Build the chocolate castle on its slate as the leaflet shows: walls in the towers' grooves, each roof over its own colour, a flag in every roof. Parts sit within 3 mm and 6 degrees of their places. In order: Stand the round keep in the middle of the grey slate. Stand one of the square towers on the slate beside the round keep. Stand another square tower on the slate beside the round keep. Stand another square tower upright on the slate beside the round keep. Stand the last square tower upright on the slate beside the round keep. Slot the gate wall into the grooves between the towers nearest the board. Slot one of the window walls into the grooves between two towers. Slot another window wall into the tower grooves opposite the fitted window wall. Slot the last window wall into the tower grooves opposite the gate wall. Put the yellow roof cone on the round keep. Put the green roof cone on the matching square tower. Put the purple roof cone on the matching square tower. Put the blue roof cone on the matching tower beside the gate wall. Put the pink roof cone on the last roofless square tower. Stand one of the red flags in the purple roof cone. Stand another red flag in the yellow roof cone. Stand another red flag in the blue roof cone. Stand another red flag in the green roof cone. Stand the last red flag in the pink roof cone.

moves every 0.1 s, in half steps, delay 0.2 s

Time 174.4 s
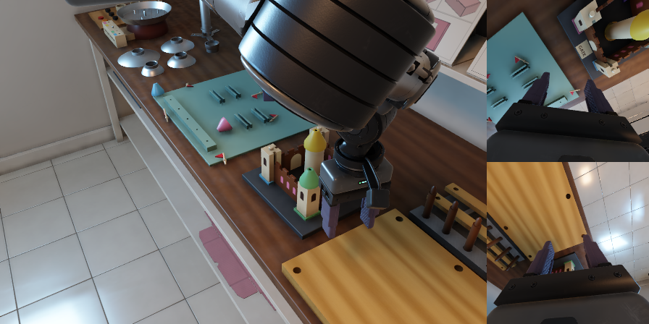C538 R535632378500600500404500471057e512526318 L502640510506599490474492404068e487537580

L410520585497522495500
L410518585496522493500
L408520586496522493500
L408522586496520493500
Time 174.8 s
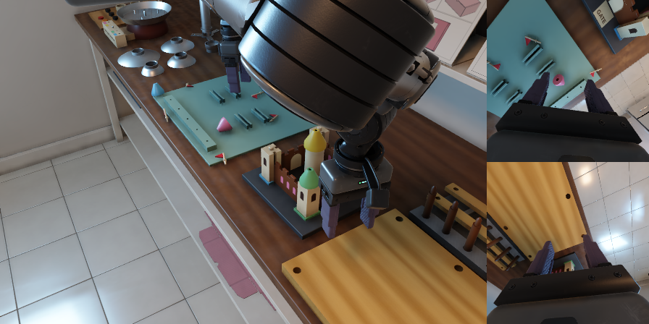C538 R535632378500600500404500471057e512526318 L484644526508599487461491409068e454530593

L410522585496520493500
L410522585497522492500
L410522585497522492500
L410524585497522492500e461464495
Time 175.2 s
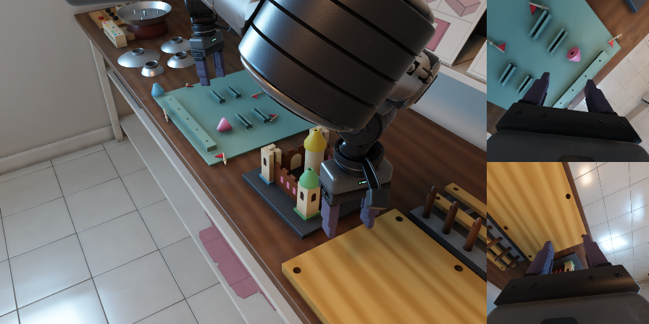C538 R535632378500600500404500471057e512526318 L461649547511598482445491417068e430519594

L410526585497522492500e482474498
Re503498501 L410528585497520492500e497488499
L410528582497520492500
L410528582497520492500
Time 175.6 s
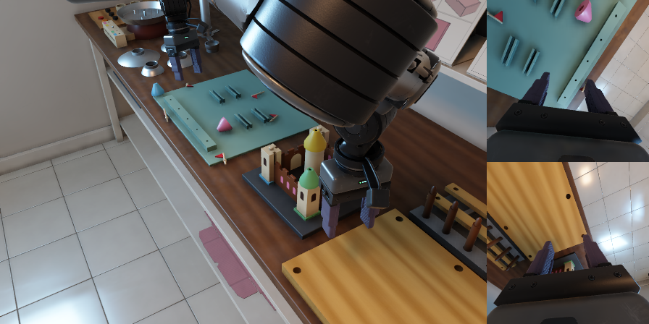C538 R535632378500600500404500471057e512525318 L441655566513597478432493427068e425513593

L418528580497518492500
L421530573498516494500
L426530565499512496500
L436530556499508496500e514562496
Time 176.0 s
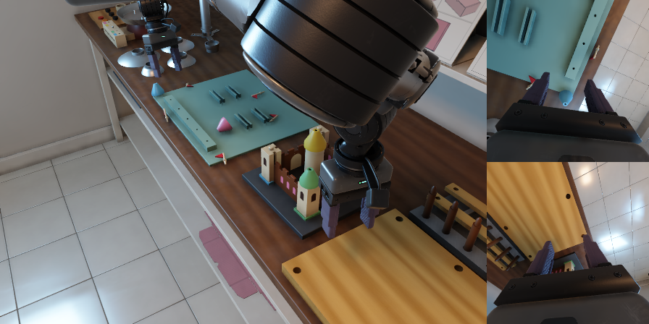C538 R535632378500600500404500471057e512525318 L423661583515595474422495437068e428519593

L450532547e503560491
L465534527
L485532510
L498524501
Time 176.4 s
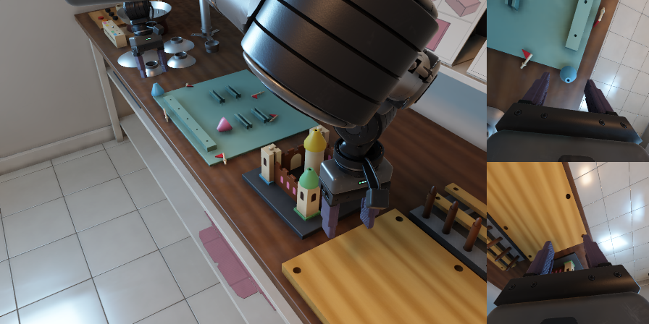C538 R535632378500600500404500471057e512525318 L413668591516595473421496439068e429532592

L500514500
L500508500
hold
L500500500
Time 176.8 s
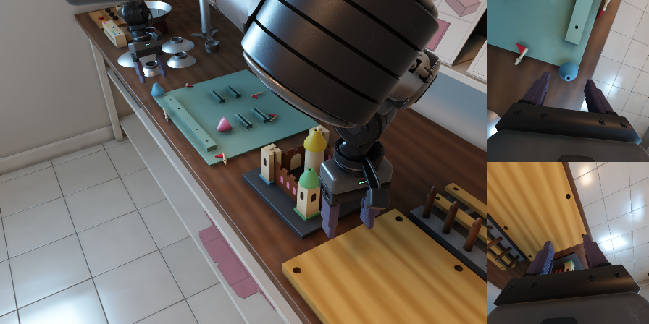C538 R535632378500600500404500471057e512525318 L413671591516595473421496439068e430536591

hold
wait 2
L502506499
L504514495500502500500
L507528488498502501500
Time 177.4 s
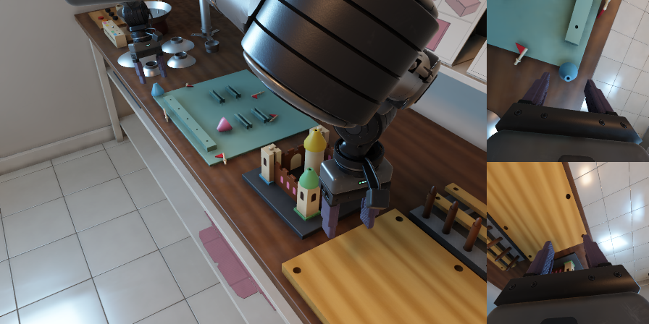C538 R535632378500600500404500471057e512525318 L413672591516595474421496439068e430536590

L507540486
L507540486
L505534490
L504522495
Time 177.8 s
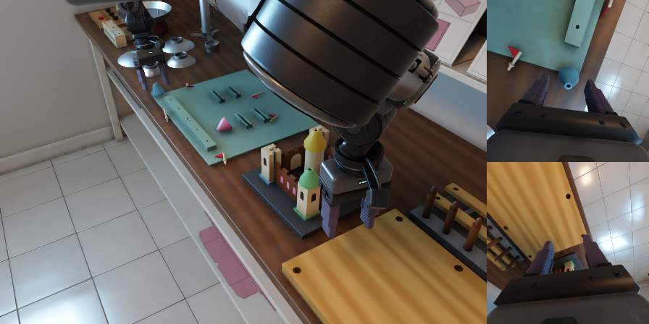C538 R535632378500600500404500471057e512525318 L414679588515595473420495440068e431544588

L502510496
L500504500
hold
hold
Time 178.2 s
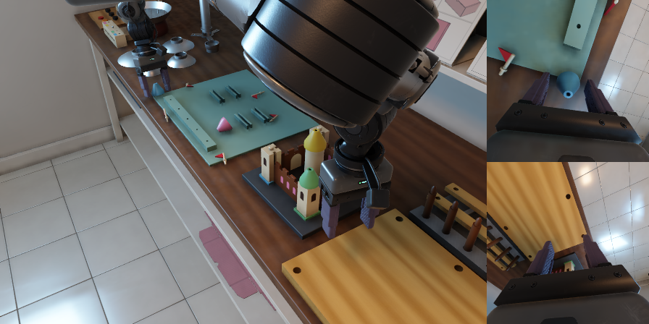C538 R535632378500600500404500471057e512525318 L415682587515595473420496440068e431547587

L499498498500500500470
hold
L498500501
hold
hold
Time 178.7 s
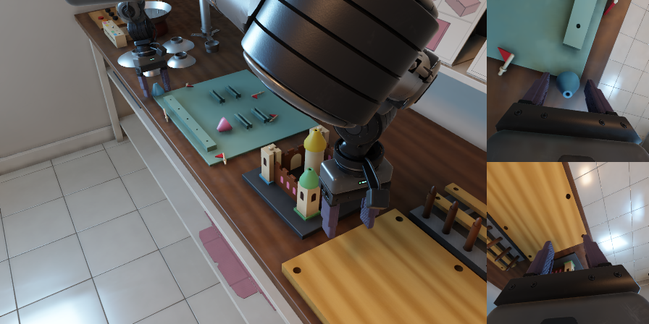C538 R535632378500600500404500471057e512525318 L415682587515595473420496440059e431547587

hold
hold
hold
L500490500500500500494
L504478495
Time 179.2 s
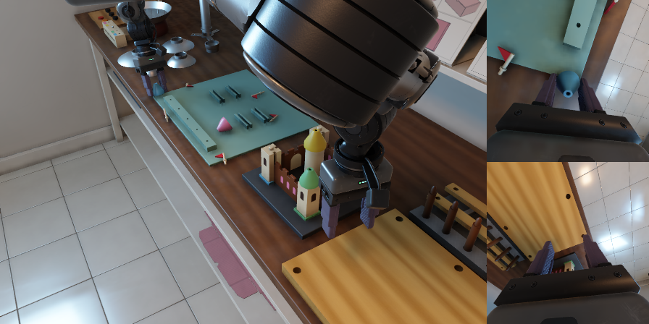C538 R535632378500600500404500471057e512525318 L415682587515595473420496440043e431547587

L517464482
L535456458
L553454432504500502500
L566458414505500504500
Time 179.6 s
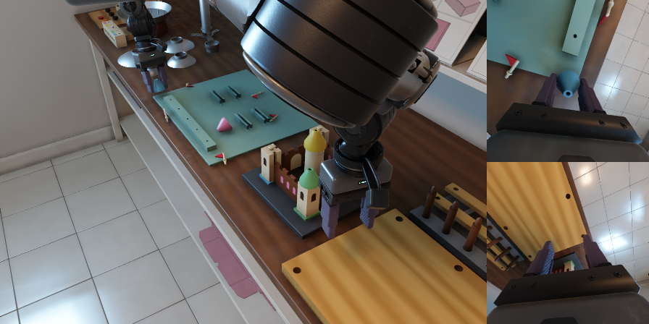C538 R535632378500600500404500471057e512525318 L420674581515595474420496440043e432537591

L572462405505500504500
L574464404505500504500
L575468403505500504500
L577470402507500503500
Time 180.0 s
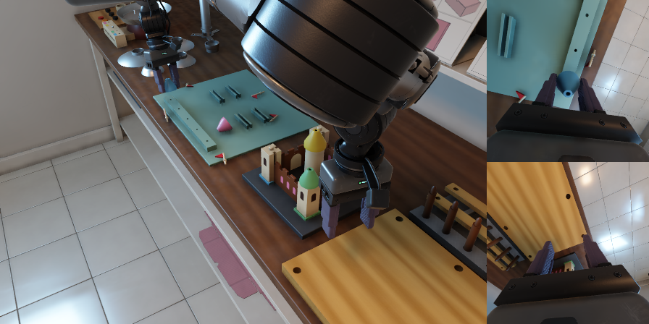C538 R535632378500600500404500471057e512525318 L434666563512597478420496440043e431525593

L576470400508500505500
L574472402508500505500
L577474402507500503500
L577476402506500506500
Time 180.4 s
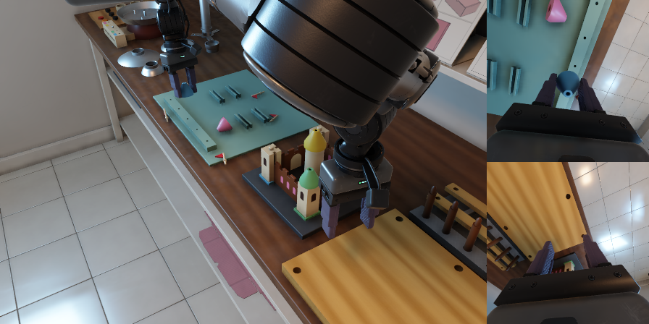C538 R535632378500600500404500471057e512525318 L453659539509598484420498440043e434527593

L575476403506500506500
L574476402508500505500e580572479
L575478399508500505500e604584466
L576480400508500505500e621590448
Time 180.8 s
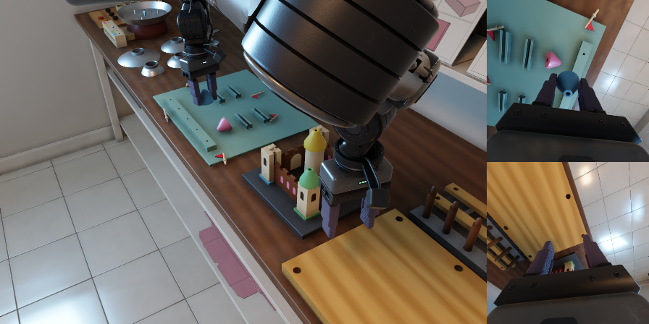C538 R535632378500600500404500471057e512525318 L467654520506599489420498439043e446540591

L576482400508500505500e633590423
L577482402508500505500
L576484405509500506500
L574488404509500506500e647534373
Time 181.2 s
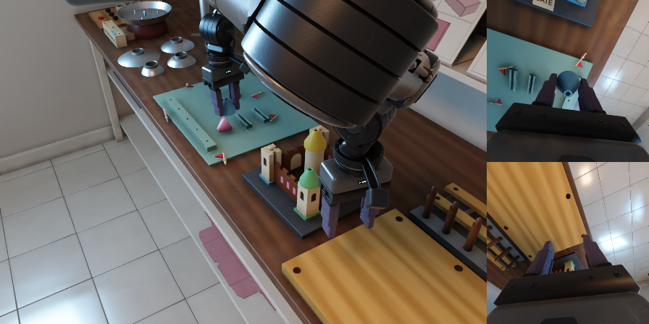C538 R535632378500600500404500471057e512525318 L487649495504600494420499440043e474559576

L569490408508500505500e646494376
L564494418508500505500e627470387
L552500430e596462402
L544506440e569464422
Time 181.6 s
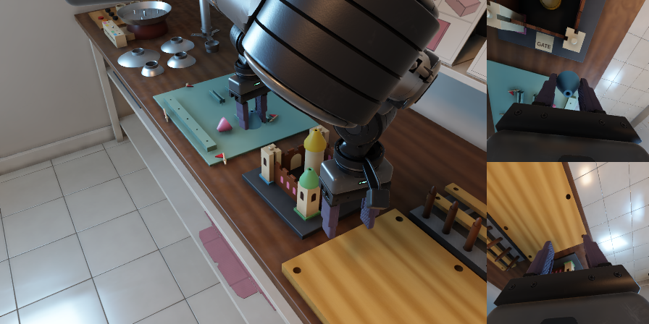C538 R535632378500600500404500471057e512525318 L500648478501600500420500440043e504560550

L530518461e540476448
L516526480e515494469
L506522491500500500500
L501514497
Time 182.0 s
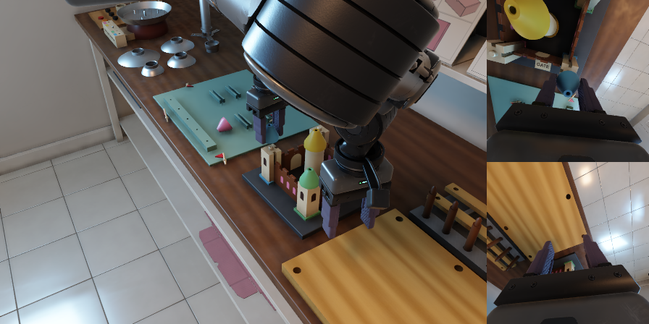C538 R535632378500600500404500471057e512525318 L507652469500600501420500440043e514555537

hold
hold
L500500500
hold
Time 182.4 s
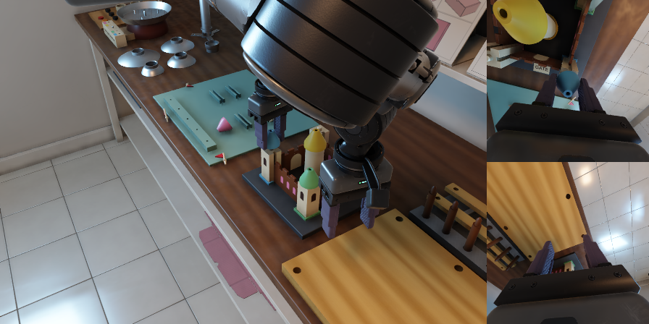C538 R535632378500600500404500471057e512525318 L507653469500600501420500440043e514556537

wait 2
L500504500
L502508499
L502510499500498500500
L500514500
L498516501
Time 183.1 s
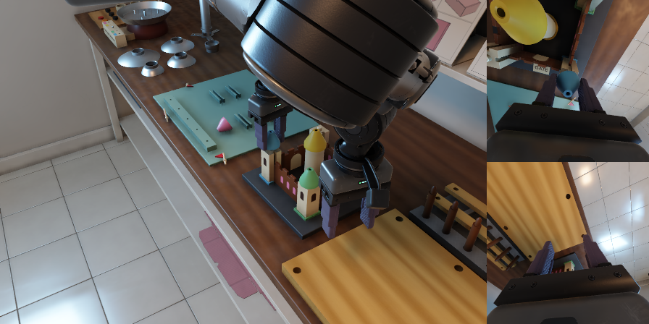C538 R535632378500600500404500471057e512525318 L508655469500600501420500439043e513556536

L500512500
L502508499
L500504500
hold
